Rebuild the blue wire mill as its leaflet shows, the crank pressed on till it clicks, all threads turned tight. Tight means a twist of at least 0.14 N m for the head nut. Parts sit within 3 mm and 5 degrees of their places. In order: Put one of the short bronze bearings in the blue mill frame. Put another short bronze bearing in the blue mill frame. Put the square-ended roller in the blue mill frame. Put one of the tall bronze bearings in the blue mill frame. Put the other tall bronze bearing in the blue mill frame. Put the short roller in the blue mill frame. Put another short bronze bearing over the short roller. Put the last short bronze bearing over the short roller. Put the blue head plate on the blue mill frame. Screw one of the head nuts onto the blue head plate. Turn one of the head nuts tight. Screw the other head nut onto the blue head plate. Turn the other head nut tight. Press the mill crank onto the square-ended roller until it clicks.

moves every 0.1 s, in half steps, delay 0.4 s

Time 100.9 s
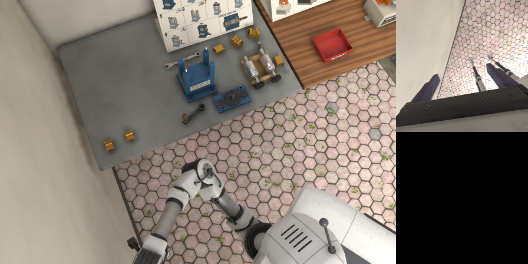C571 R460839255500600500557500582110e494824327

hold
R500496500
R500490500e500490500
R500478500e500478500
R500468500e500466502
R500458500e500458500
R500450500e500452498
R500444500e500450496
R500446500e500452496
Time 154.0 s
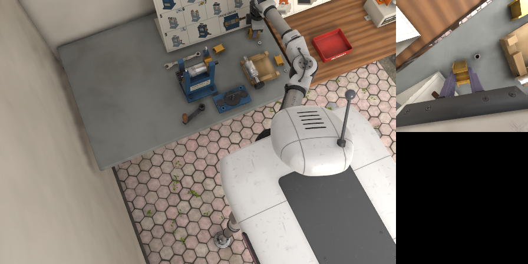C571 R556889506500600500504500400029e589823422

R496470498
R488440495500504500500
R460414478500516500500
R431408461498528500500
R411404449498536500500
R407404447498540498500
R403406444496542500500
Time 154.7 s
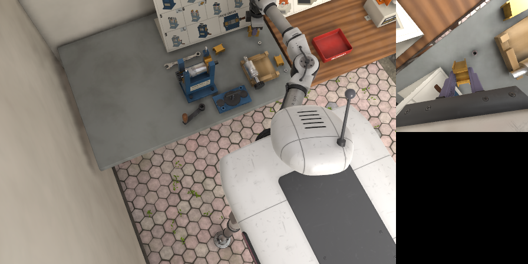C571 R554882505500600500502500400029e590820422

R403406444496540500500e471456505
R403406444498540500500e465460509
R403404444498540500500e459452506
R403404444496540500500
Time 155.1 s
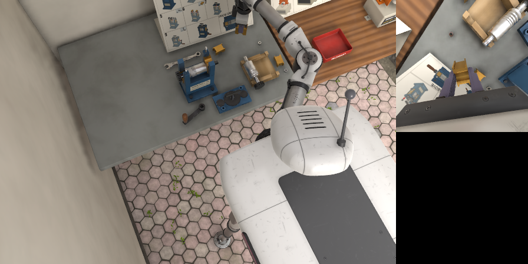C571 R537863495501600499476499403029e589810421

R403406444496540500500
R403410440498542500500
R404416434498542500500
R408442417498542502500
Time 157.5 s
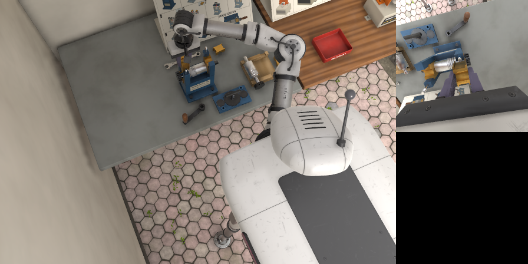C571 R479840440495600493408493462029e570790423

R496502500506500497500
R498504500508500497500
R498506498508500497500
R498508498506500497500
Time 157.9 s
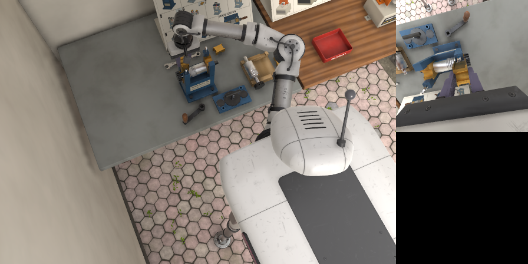C571 R479841441496600493408494462029e569790423

R498504498504500498500
hold
hold
R500520500
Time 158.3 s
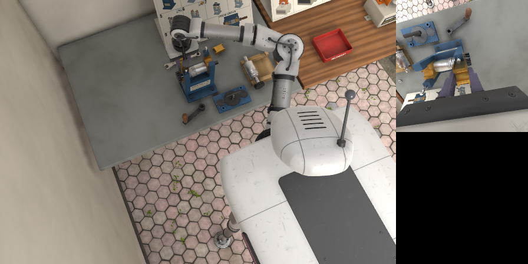C571 R479843440499600498407499462029e568789423

R500544500
R498560500
R498556500
R498542498
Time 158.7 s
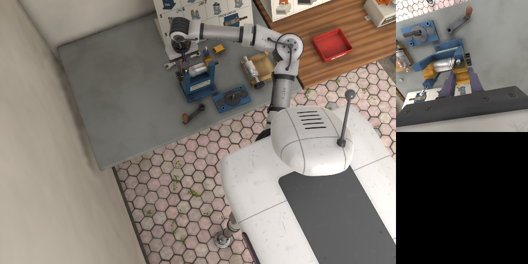C571 R479843440499600499408499462029e568788423

R498528500
R498514498
hold
hold
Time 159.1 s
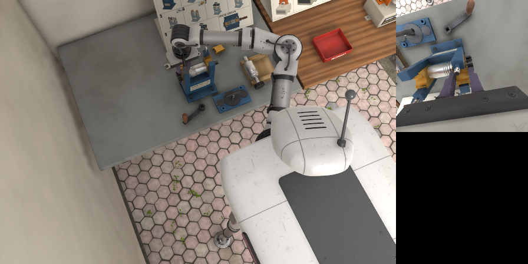C571 R479854440499600499407499462029e568793424

R500498500
hold
hold
hold
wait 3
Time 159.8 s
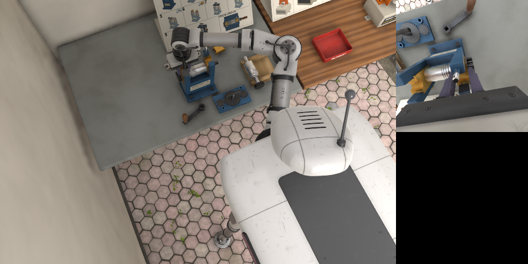C571 R479857440499600499408499462029e569795425

hold
R500498500500500500510
R500500500500500500508
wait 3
R500480500
R500450500500500500524
R504418500
R510398503
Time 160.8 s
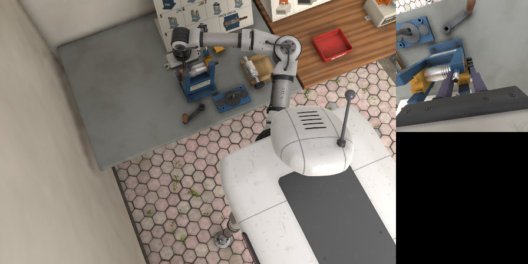C571 R479857440499600499408499462037e568795425

R541406510
R587432519
R622462526
R636478529
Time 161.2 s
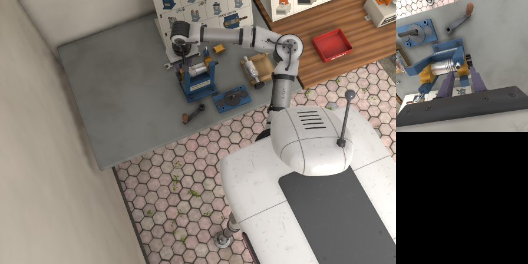C571 R479845440499600499407499462041e569790424

R630510527
R618550526
R610580525
R606590522
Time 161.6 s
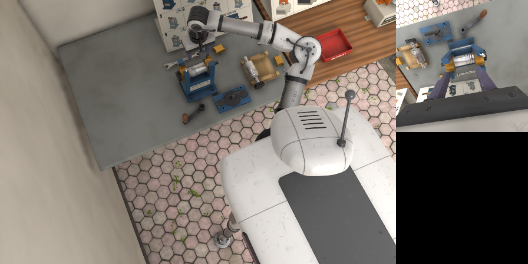C571 R497833445499600500408499462061e581784418

R604592522e574558465
R604592522
R604592522
R601590520
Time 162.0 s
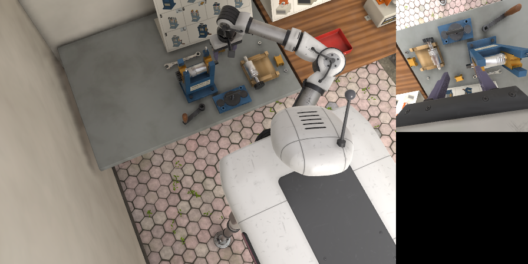C571 R524846451499600499408499462061e605793408

R579588516
R547588511
R520582504
R504570500
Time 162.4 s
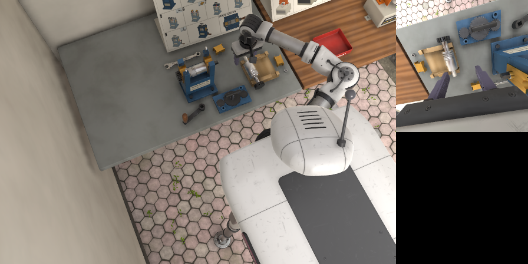C571 R545864455499600499408499462061e618804400

R500556500
R498552500
R500538500
hold
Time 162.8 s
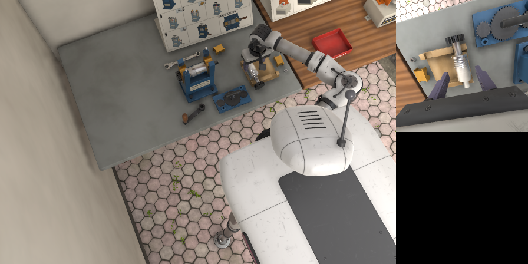C571 R552879457499600499408499462061e621810398

hold
hold
R500500500
R500504500
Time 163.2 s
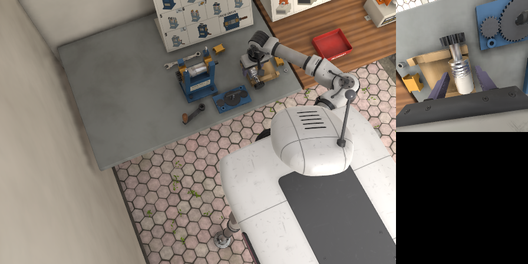C571 R551889457500600499407499462061e620816399

R500508500500500500460
R500508500500500500460
R500504500500500500460
hold
R502498500500500500460
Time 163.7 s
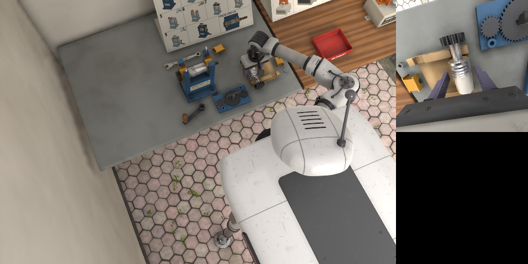C571 R551889457500600500407499462061e620816399

R500498500500500500460
hold
hold
hold
